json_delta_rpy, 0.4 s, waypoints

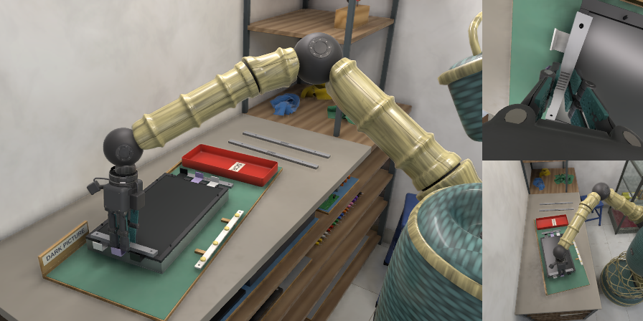R 773 160 71, -3 15 -99, 22 -96 -15, 19. Camera 30 712 741, 52 -72 -46, -80 -59 1

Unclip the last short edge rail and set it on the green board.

{"arm": {"position": {"x": -0.3, "y": 2.7, "z": 19.7}, "rotation": {"roll": -8.2, "pitch": -1.8, "yaw": 0.1}, "grip": 0.00}}
